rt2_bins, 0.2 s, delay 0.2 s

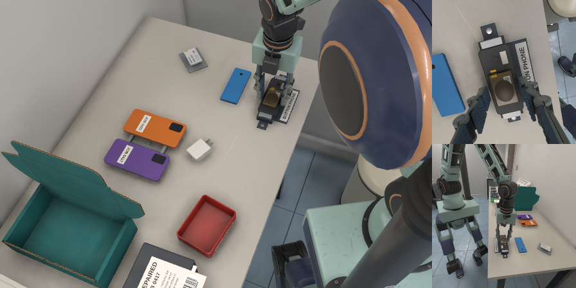R 438 161 46, 0 0 -100, -49 -87 0, 48. Base. Camera -219 337 917, 52 -2 -85, -12 -99 -5

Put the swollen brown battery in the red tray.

0 128 128 128 128 128 128 201 128 128 128
